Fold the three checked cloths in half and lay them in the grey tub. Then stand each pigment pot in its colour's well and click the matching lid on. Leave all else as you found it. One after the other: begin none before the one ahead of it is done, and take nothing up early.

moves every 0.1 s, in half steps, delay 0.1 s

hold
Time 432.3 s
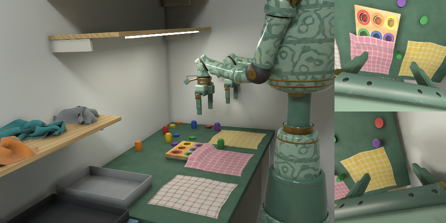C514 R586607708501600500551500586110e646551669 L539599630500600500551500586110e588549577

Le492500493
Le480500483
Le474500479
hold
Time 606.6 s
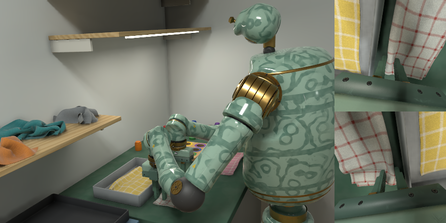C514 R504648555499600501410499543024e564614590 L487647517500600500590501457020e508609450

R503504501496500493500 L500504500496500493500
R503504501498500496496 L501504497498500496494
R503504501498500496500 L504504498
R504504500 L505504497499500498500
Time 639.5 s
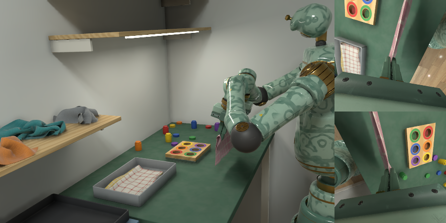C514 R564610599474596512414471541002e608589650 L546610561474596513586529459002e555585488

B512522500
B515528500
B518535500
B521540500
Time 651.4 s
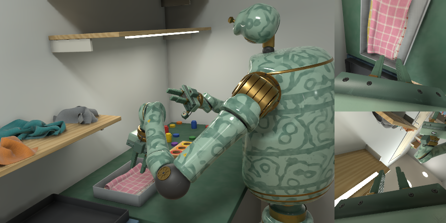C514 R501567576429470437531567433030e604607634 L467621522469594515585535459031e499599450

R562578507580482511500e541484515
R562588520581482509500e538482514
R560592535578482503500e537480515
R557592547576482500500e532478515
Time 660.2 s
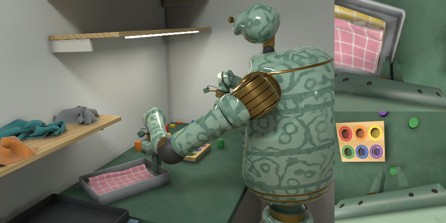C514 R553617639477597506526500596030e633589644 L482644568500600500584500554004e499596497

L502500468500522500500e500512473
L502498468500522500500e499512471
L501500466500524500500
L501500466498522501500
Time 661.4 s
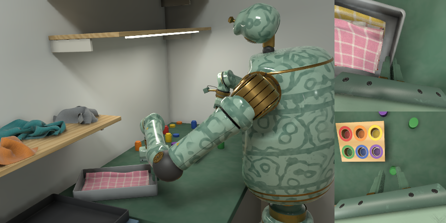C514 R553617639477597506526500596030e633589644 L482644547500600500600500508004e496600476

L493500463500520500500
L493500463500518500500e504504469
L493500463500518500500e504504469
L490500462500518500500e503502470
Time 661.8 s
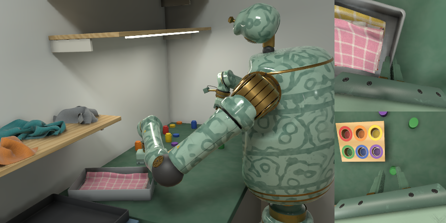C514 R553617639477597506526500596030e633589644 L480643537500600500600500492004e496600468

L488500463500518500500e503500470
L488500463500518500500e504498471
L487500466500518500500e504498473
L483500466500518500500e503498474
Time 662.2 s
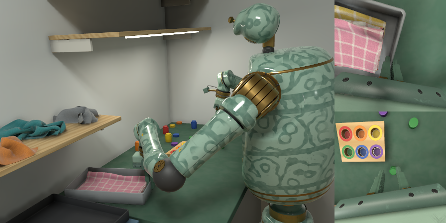C514 R553617639477597506526500596030e633589644 L477643529500600500597500477004e497600461

L482500469500518500500e502498477
L481500471500518500500e502498481
L478500475500516500500
L474500484500512500500
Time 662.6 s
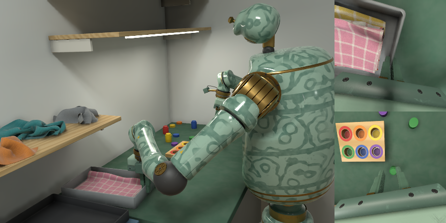C514 R553617639477597506526500596030e633589644 L473643523500600500593500464004e498600455

L471500492500508500500
L479500497
L487500500498502501500
L492500502
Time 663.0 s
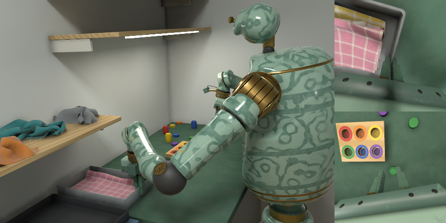C514 R553617639477597506526500596030e633589644 L468643520500600500591500458004e497599455

hold
hold
hold
L500500500500500500523
hold
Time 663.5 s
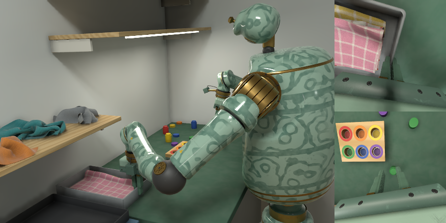C514 R553617639477597506526500596030e633589644 L467643521500600500590500457004e497599456

hold
hold
L502498499
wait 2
L499490498
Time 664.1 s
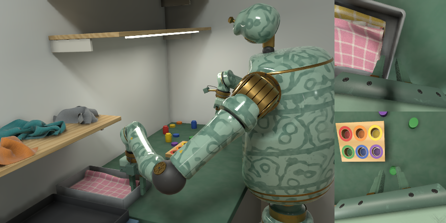C514 R553617639477597506526500596030e633589644 L467643521500600500590500457027e497599456

L500476500
L503460501
L504446503500500500506
L507438510500500504500
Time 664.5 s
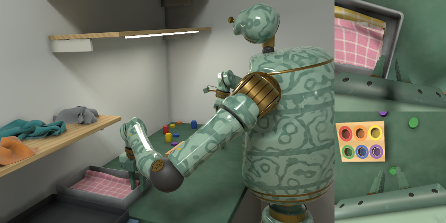C514 R553617639477597506526500596030e633589644 L467640521500600500590500457027e495596455

L513438518503500510511
L519442524506500513500e487480506
L522442529508500516507
L522444531508500516500
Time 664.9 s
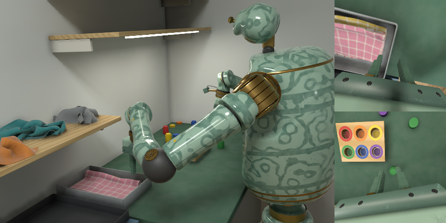C514 R553617639477597506526500596030e633589644 L470625524493600503590508457040e491590455

L519448529507500514500
L515462521504500509500
L509476513503502505500
L505488506
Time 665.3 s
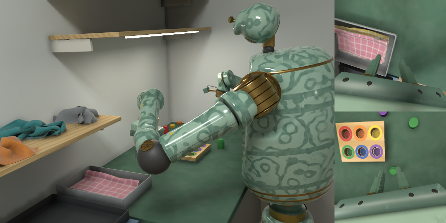C514 R553617639477597506526500596030e633589644 L474615530483598508589519458047e487585458

L503496501501500502503
hold
L500500500
L500498500
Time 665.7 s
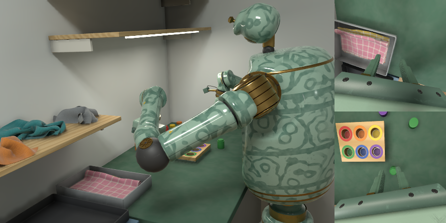C514 R553617639477597506526500596030e633589644 L474613531481598509588521458050e487584458

hold
hold
R504508498500500500504
R510520497500500500514
R515534495e517540467
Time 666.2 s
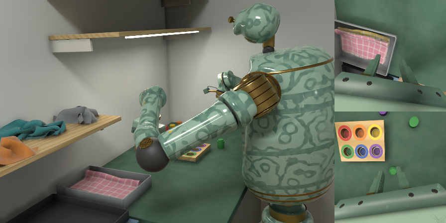C514 R553618639477597506526500596044e633590643 L474613531481598509588521458050e487584459

R520548495500500500508e521552453
R520558495e522554446
R516562496e520554441
R510560497e511550441
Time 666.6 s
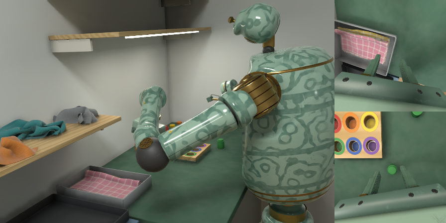C514 R557628638477597506526500596052e637600634 L474613531481598509588521458050e487584459

R504556498e504544446
R501544497e501532462
R502528499e502518477
R500512500501500502500e504508489
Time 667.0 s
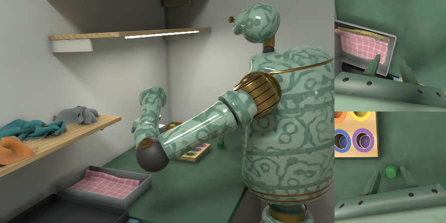C514 R559641637477597506526500596052e638609623 L474613531481598509588521458050e487584459

hold
hold
hold
R502498499500500500475
hold
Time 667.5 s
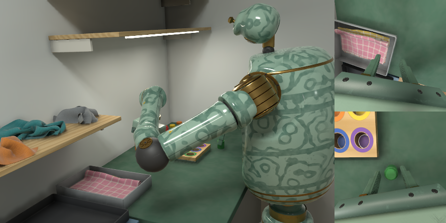C514 R559642637477597506526500596052e639610621 L474613531481598509588521458050e487584459

hold
hold
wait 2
R499490498
R496478497
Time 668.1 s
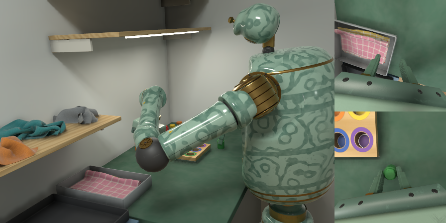C514 R559642637477597506526500596033e639610621 L474613531481598509588521458050e487584459

R492464493
R487456487e482476540
R475462477e468480539
R461476466e454488534
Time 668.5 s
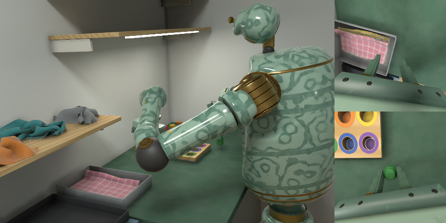C514 R557634636476597507527500596033e637606628 L474613531481598509588521458050e487584459

R450486458500500500500e440496528
R445492454e432506516
R442496451e427514506
R441498449498500501500e423516498
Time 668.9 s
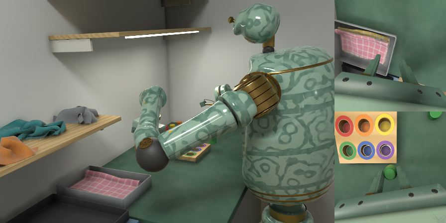C514 R546631627477597507527499596033e625605634 L474613531481598508588521458050e487584459

R441498449e423514494
R442498451e425514489
R442498451e425512484
R444500452e428512478
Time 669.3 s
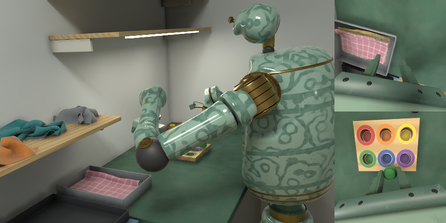C514 R533631616477597507527500596033e608608633 L474613531481598508588521458050e487584459

R448504455e439512472
R454508463e450512472
R470506475e468510476
R483506484
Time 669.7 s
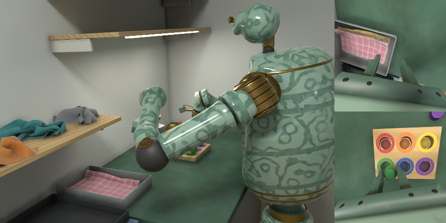C514 R522632607477597506527500596033e594611628 L474613531481598509588521458050e487584459

hold
hold
hold
R500502500498500501500
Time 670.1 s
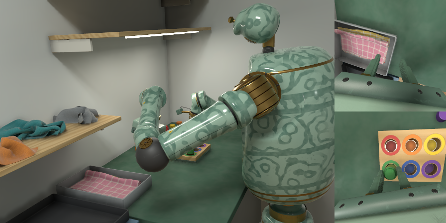C514 R519633605477597506527500596033e592612625 L474613531481598509588521458050e487584459

R500504500496500502500
R500506500496500502500
R500508500
R500508500498500501500
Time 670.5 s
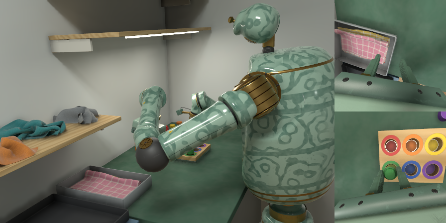C514 R519634605476597505527502596033e593613625 L474613531481598509588521458050e487584459

R500508500
R502508499
R502506499
hold
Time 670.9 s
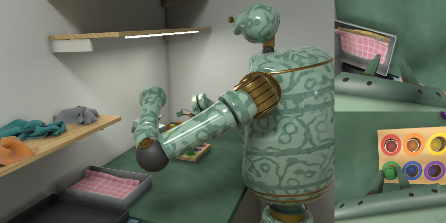C514 R518636605475597504527503596033e594614623 L474613531481598509588521458050e487584459

R500500500
hold
hold
R500502500
R500504500
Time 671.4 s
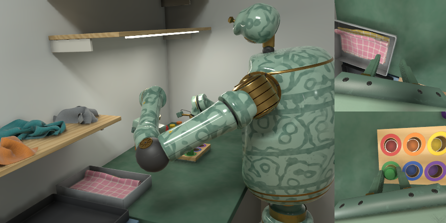C514 R518637605475597504527503596033e594614623 L474613531481598509588521458050e487584459

R502506499
R502508499
R500508500
R500508500
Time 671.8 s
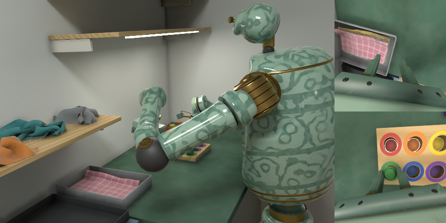C514 R518638605475597504527503596033e595615623 L474613531481598509588521458050e487584459

hold
hold
R500506500500500500515
hold
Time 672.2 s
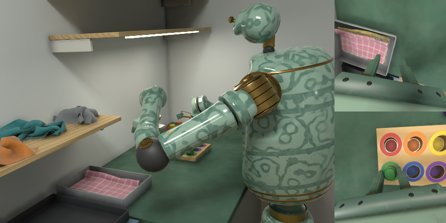C514 R518639605475597504527503596033e595615622 L474613531481598509588521458050e487584459

hold
R502500499
hold
hold
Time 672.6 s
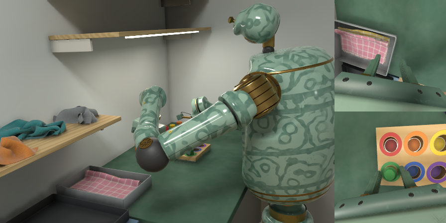C514 R518640605475597504527503596048e595615622 L474613531481598509588521458050e487584459

hold
R500488500
R498474501
R492456506e474482515
R482444513500502500503e462472523
